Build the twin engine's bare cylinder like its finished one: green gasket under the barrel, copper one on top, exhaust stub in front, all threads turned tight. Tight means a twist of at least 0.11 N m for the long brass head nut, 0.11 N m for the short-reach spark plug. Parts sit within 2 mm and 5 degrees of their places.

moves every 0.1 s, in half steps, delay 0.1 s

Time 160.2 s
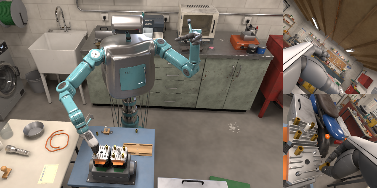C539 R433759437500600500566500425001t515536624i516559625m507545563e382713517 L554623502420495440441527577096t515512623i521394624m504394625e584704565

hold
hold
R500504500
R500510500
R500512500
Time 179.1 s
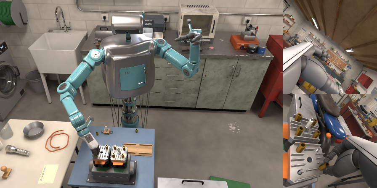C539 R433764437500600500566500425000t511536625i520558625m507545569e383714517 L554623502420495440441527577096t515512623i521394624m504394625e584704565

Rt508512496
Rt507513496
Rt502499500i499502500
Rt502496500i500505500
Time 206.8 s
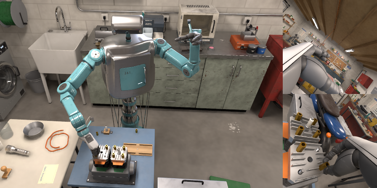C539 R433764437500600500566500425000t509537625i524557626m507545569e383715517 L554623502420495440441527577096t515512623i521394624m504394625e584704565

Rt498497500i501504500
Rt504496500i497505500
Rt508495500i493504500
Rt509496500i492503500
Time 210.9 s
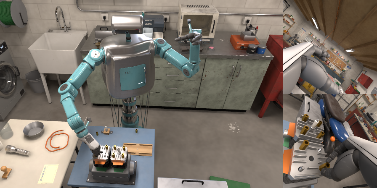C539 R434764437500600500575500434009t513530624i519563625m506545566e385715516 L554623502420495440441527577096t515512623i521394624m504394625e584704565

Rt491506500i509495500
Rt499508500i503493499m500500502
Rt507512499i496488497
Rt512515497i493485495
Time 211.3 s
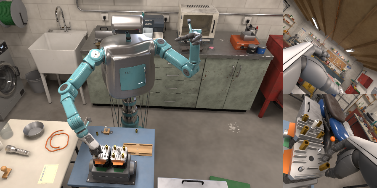C539 R434764437500600500575500434000t504538624i528556624m506545569e385715516 L554623502420495440441527577096t515512623i521394624m504394625e584704565

Rt514509498i495490496
R500500500
Rt513509497i496490496m500500501
Rt512511496i495489495
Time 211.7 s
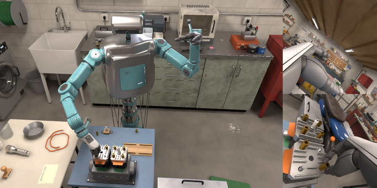C539 R433764437500600500575500434000t508538625i525554625m506545569e385715516 L554623502420495440441527577096t515512623i521394624m504394625e584704565

Rt512513495
Ri496488494
Rt511516494
Ri498486494
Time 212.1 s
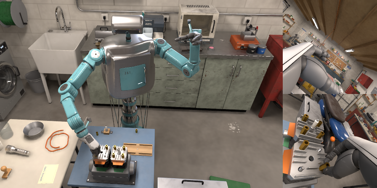C539 R434764437500600500575500434001t511535625i519557625m506545570e385715516 L554623502420495440441527577096t515512623i521394624m504394625e584704565

hold
Rt503499499i498502500
Rt502497499i500504500
Rt501495500i499506500
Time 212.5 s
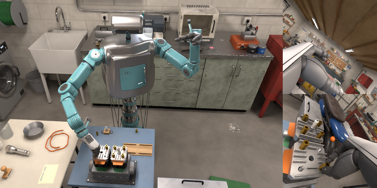C539 R434765437500600500575500434004t516533624i516559625m506545570e385715516 L554623502420495440441527577096t515512623i521394624m504394625e584704565

Rt498496500i501504500
Rt493499500i507501500
Rt489503500i511497500
Rt489506500i511494500
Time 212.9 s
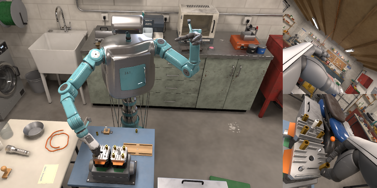C539 R434765437500600500575500434010t512530624i520563625m506545570e385715516 L554623502420495440441527577096t515512623i521394624m504394625e584704565

Rt494507500i505493500
Rt503511499i498490498
Rt510514498i493486496
Rt512514497i494486495
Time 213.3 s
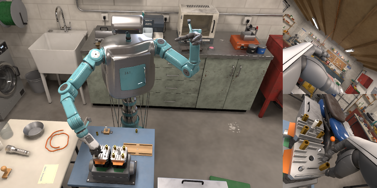C539 R434765437500600500575500434000t506539624i526554624m506545570e385715516 L554623502420495440441527577096t515512623i521394624m504394625e584704565

Rt513509498i496490496
hold
Rt513510497i496490495
Rt512512496i495489494
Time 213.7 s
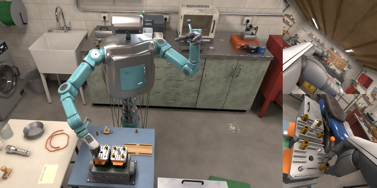C539 R433764437500600500575500434000t508538625i525555625m506545570e385715516 L554623502420495440441527577096t515512623i521394624m504394625e584704565

Rt511513495i495488494
Rt511514494
Rt510516494i498486494
hold
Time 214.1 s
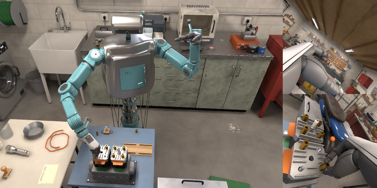C539 R434765437500600500575500434002t512535625i519557625m506545570e385715516 L554623502420495440441527577096t515512623i521394624m504394625e584704565

Rt508517493
Rt503498499i499503500
Rt501495500i499506500
Ri500505500
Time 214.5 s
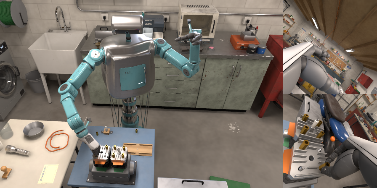C539 R434765437500600500575500434005t516533624i516560625m506545570e385715516 L554623502420495440441527577096t515512623i521394624m504394625e584704565

Rt495497500i504503500
Rt490501500i509499500
Rt487505500i511495500
Rt491507500i508494500
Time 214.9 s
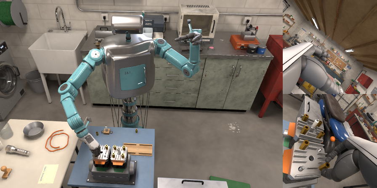C539 R434765437500600500575500434009t509531624i522562625m506545570e385715516 L554623502420495440441527577096t515512623i521394624m504394625e584704565

Rt500509499i502492499
Rt508513498i495488497
Rt512515497i493485495
Rt513509498i495490496
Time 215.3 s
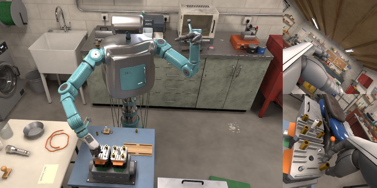C539 R434765437500600500575500434000t506539624i525554625m506545570e385715516 L554623502420495440441527577096t515512623i521394624m504394625e584704565

hold
Rt513510497
Rt512511496i496489495
Rt512513495i496488494
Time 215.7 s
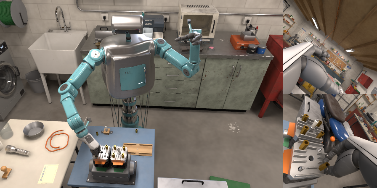C539 R434764437500600500575500434000t509538624i523555625m506545570e385715516 L554623502420495440441527577096t515512623i521394624m504394625e584704565

hold
Rt512515494i498486494
Rt511516494i498486494
hold
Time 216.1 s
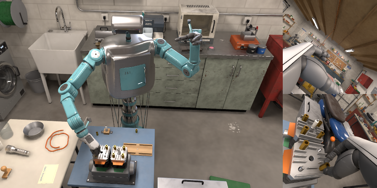C539 R434765437500600500575500434000t510536624i519557625m506545570e385715516 L554623502420495440441527577096t515512623i521394624m504394625e584704565

Rt506498500i498503500
Rt506495500i499506500
Rt504495500i499506500
Rt498497500i502503500
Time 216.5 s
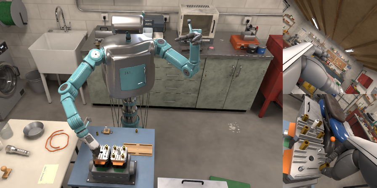C539 R433765437500600500575500434007t516532624i516562625m506545570e385715516 L554623502420495440441527577096t515512623i521394624m504394625e584704565

Rt492500500i507500500
Rt488504500i511496500
Rt489506500i510495500
Rt496508500i504493500
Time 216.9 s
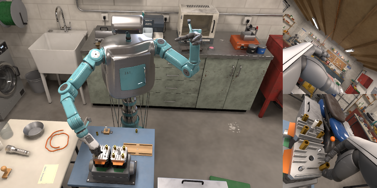C539 R434765437500600500575500434007t506532624i525561625m506545570e385715516 L554623502420495440441527577096t515512623i521394624m504394625e584704565

Rt505511499i497489498
Rt511515497i493485495
Rt514510498
Ri496490496
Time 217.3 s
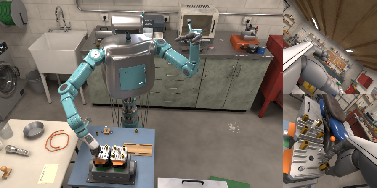C539 R434765437500600500575500434000t505539624i525555625m506545570e385715516 L554623502420495440441527577096t515512623i521394624m504394625e584704565

Ri496489495
Rt513511497
Rt513513495i496487494
Rt513513495
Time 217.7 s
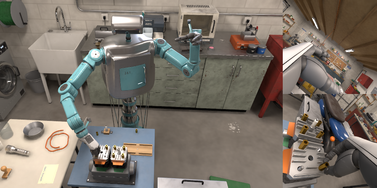C539 R433765436500600500575500434000t508538624i522557625m506545570e385715516 L554623502420495440441527577096t515512623i521394624m504394625e584704565

Rt513514494i497486493
hold
Ri498485494
Rt508497501i497502500
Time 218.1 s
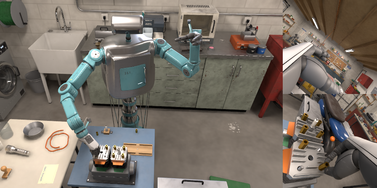C539 R433765436500600500575500434000t509538623i518557625m506545570e385715516 L554623502420495440441526577096t515512623i521394624m504394625e584704565

Rt508493501i498504500
Rt508492501i499506500
Rt502496500i500504500
Rt494498500i505502500
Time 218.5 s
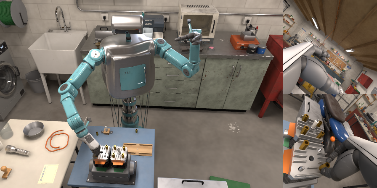C539 R434764437500600500575500434009t516530624i516563625m506545570e385715516 L554623502420495440441527576096t515512623i521394624m504394625e584704565

Rt489502500i510498500
Rt488506500i511495500
Rt493507500i507494500
Rt502510499i500491498
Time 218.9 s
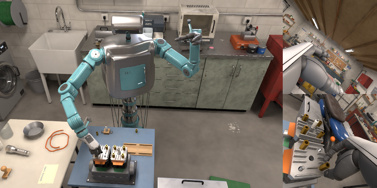C539 R434765437500600500575500434003t503534624i528559625m506545570e385715516 L554623502420495440441527577096t515512623i521394624m504394625e584704565

Rt510513498i495486496
Rt512515497i493485495
Rt513509499i495490497
Rt513509498
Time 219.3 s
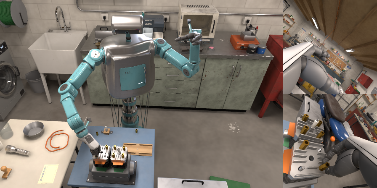C539 R434764437500600500575500434000t505539624i524554625m506545570e385715516 L554623502420495440441527577096t515512623i521394624m504394625e584704565

Rt514510497i496490495
Rt514511496i496489494
Ri496488494
Rt514513495i496488494
